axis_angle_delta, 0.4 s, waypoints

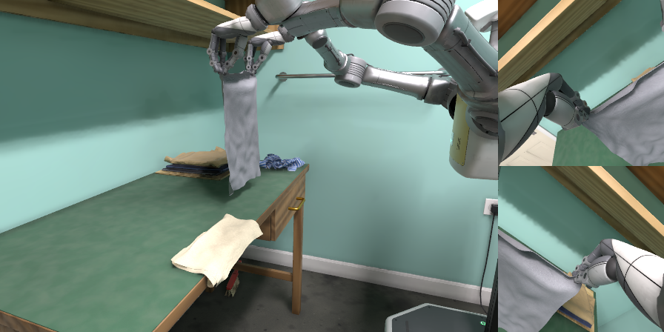R 756 80 1208, 34 1 -94, 94 4 34, 0, tips 18 50 135, 27 59 137, 7 55 136, -12 51 131. L 754 309 1208, 34 -1 -94, -94 3 -34, 0, tips 17 -43 133, 26 -54 136, 6 -48 134, -11 -51 131. Base. Camera 335 1139 1171, 37 -90 -25, -93 -38 -1

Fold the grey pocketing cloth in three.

right position: -0.1 0.3 -0.7; rotation: -0.69 0.66 -0.29 0.1; thumb: 0.6 4.4 -2.7; index: -0.9 -3.0 -1.5; middle: -0.2 -1.4 -0.8
left position: 0.0 0.2 -1.0; rotation: 0.94 0.25 0.22 0.1; thumb: 0.5 -3.9 -2.2; index: -0.9 2.6 -1.4; middle: -0.1 1.0 -0.6; ring: 0.0 0.0 0.0
base: 0.0 0.0 0.0
